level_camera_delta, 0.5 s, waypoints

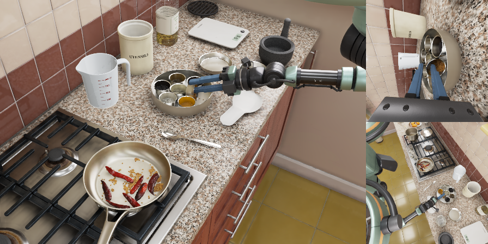R 57 717 929, -90 36 24, 35 93 -10, 19. Camera 772, 2 68 73, 100 -3 0

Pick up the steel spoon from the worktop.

R529462482516490486500
